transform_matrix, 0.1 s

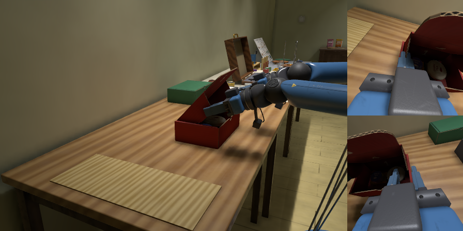R 481 -90 140, 92 -1 -39, -1 -100 0, 35. L 517 127 124, 92 3 -39, 5 -100 4, 2. Base. Camera 204 945 396, 45 -83 -31, -88 -47 -2
right matrix: 0.395 -0.015 0.919 0.481 -0.009 -1.000 -0.012 -0.090 0.919 -0.004 -0.395 0.140; gripper: 0.035
left matrix: 0.384 0.045 0.922 0.517 0.051 -0.998 0.027 0.127 0.922 0.037 -0.386 0.124; gripper: 0.002
base: 0.000 0.000 0.000

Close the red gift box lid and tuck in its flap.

right matrix: 0.430 0.147 0.891 0.458 0.249 -0.968 0.039 -0.085 0.868 0.205 -0.453 0.163
left matrix: 0.387 0.049 0.921 0.517 0.053 -0.998 0.031 0.127 0.921 0.037 -0.388 0.123; gripper: 0.000
